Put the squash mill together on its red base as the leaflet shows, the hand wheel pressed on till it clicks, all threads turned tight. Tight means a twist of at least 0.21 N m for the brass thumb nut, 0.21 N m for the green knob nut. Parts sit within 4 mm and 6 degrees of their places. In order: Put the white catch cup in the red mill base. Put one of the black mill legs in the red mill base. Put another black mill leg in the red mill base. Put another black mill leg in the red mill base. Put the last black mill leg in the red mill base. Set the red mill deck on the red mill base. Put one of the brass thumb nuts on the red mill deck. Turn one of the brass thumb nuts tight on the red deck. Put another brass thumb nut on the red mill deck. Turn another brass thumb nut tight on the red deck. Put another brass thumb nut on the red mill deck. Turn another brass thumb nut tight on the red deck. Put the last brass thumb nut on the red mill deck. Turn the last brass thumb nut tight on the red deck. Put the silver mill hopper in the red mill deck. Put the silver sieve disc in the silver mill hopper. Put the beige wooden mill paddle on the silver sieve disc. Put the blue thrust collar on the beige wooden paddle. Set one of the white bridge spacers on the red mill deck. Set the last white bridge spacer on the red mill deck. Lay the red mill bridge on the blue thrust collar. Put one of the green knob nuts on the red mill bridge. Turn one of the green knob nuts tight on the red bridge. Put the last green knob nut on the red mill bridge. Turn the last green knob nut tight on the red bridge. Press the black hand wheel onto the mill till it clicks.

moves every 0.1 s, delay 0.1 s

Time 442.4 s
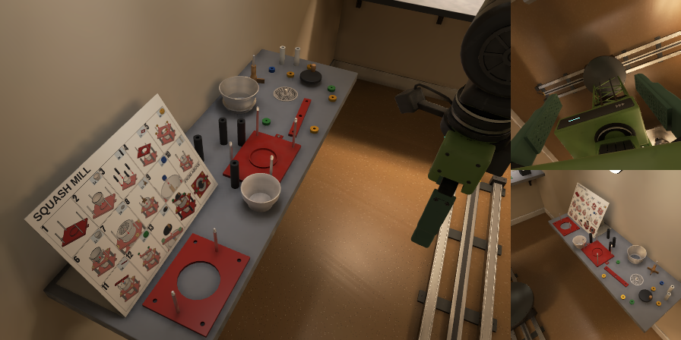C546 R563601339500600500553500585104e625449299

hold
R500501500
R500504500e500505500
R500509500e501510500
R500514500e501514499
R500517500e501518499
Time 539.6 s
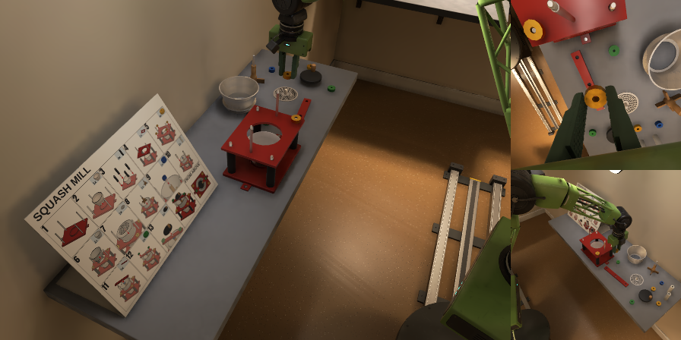C546 R524664509500600499405500530026e602544444

R477499482500465501500
R477500482500464501500
R477501482500464500500
R477501482500465500500
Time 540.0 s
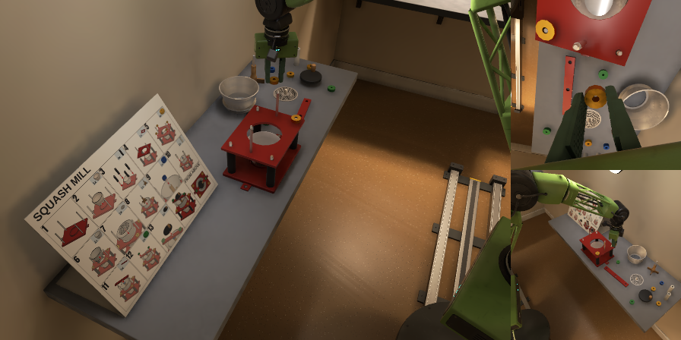C546 R514664501500600499403500476026e596546441

R478503484500467500500
R481505486500471500500
R487507489499479500500
R493506493499488501500
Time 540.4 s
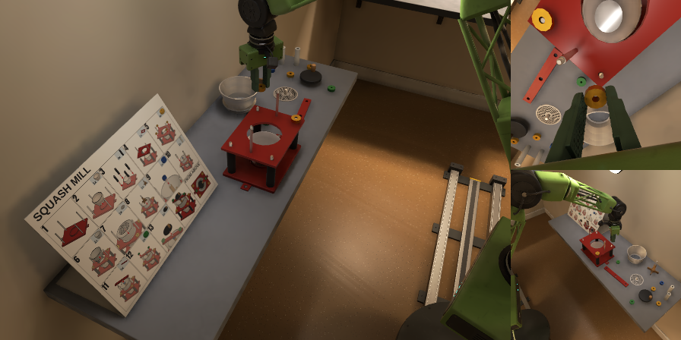C546 R506666495501600499422500438026e590548439

R497504497500494501500
hold
hold
R500499500
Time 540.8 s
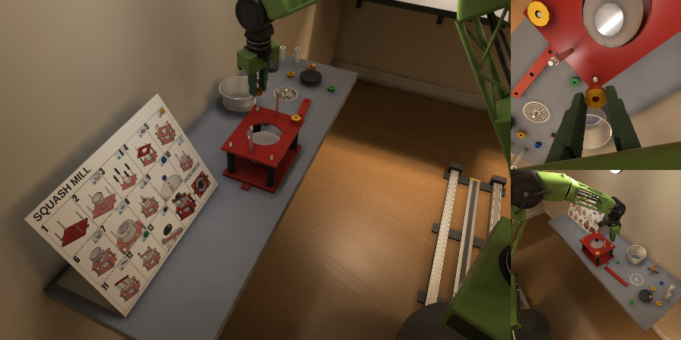C546 R505667494500600499425499434026e590549439

hold
hold
R500508501
R500517501
R500523500
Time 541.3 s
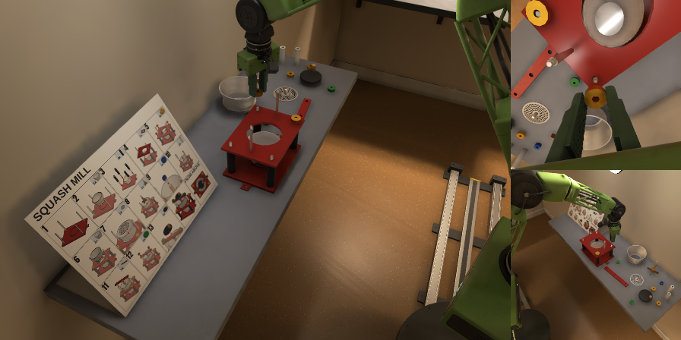C546 R505671494500600499425500434026e589550440

R500523500
R500519500
R500513500
R500508500
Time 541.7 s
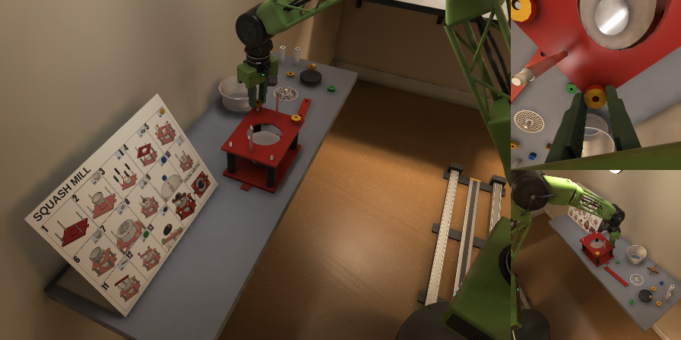C546 R505679494500600499425500434026e586552441

R500507500
R500505500
R500501500
hold
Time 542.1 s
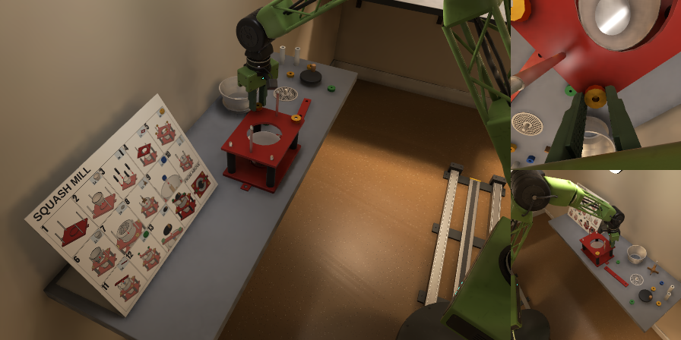C546 R505681494500600499425499434026e585553442

hold
R500501500500517499500
R500501500500534499500
R500501500500540500500
R500501500500540500500
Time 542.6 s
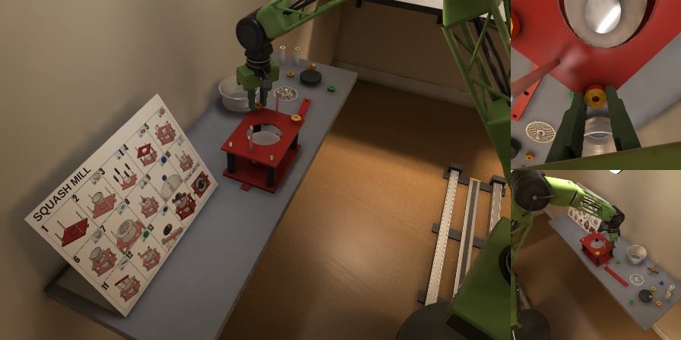C546 R505681494500600499408500461026e585553442

R500501500500540500500
R499501500500541500500
R499501500500541500500
R499501500500540500500
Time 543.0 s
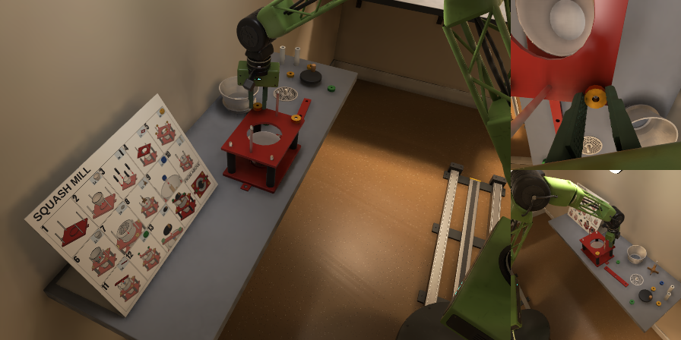C546 R505681494500600499402500522026e585553442

R499501500500540500500
R499501500500540500500
R499501500500540500500
R499501500500540500500
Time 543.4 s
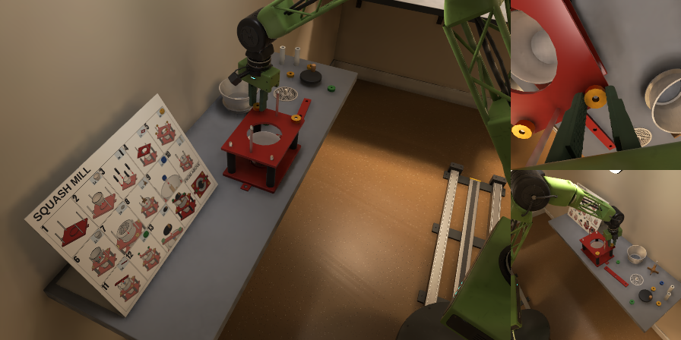C546 R505681494499600500432500574026e586553442

R499501500500540500500
R499501500500540500500
R499501500500540500500
R498501500500540500500
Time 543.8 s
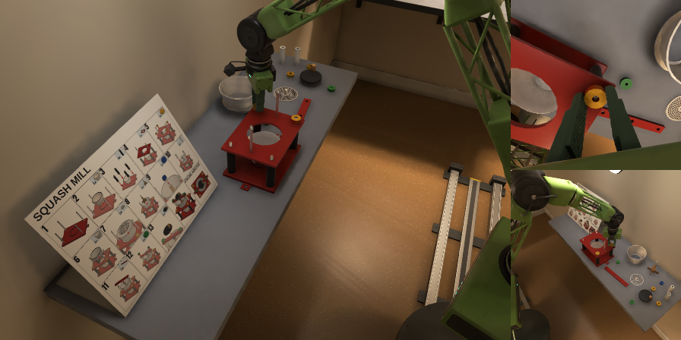C546 R506681494499600500487500599026e586553441

R498501501500540500500
R498501501500540501500
R498501501500540501500
R499501501500540501500
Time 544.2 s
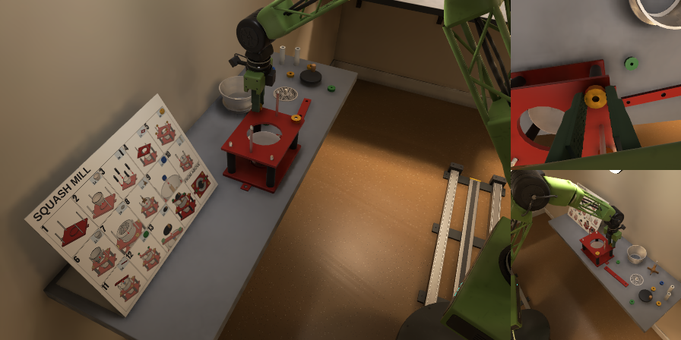C546 R506681494500600500546500589026e585553441

R499501501500540501500
R499501501500541500500
R499501501500541500500
R499501501500540501500
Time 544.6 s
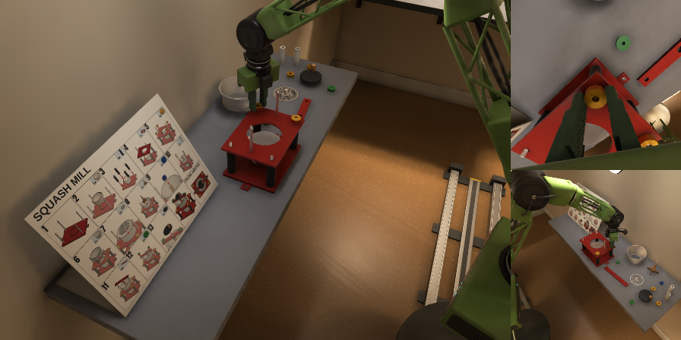C546 R505681494500600500589500546026e585553441

R499501501500540500500
R499501501500540500500
R499501501501540501500
R499501501501540500500
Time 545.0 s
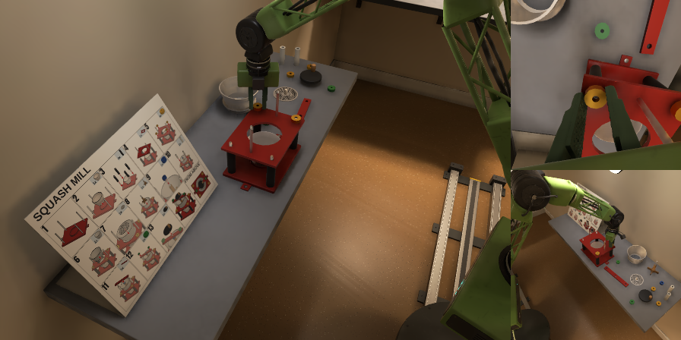C546 R505681494500600500599500487026e585553441

R499501501500540500500
R500501501500540501500
R500501501500540500500
R500501501500540500500
